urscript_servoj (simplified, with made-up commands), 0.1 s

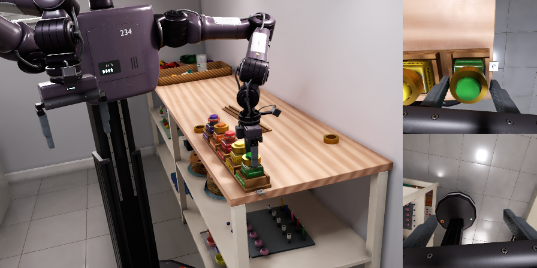R joints -40 140 51 108 -76 33 149, 464 -216 359, 0 0 -100, 0 -100 0, 110. L joints 71 74 -94 118 -72 -15 -160, 356 309 97, 0 0 -100, 93 -38 0, 66. Torso joints 861. Base. Camera 1283 -353 639, -82 43 -36, 50 86 -10
right: servoj([-0.7024, 2.4464, 0.8969, 1.8769, -1.3318, 0.5836, 2.5993])
right: rq_move(0)
left: servoj([1.2390, 1.2940, -1.6412, 2.0651, -1.2613, -0.2596, -2.7980])
left: rq_move(101)
set_torso([0.861])
set_base([0.000, 0.000, 0.0000])

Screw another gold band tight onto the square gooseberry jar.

left: servoj([1.2048, 1.2983, -1.6056, 2.0693, -1.2648, -0.2707, -2.3518])
set_base([0.000, 0.000, 0.0002])
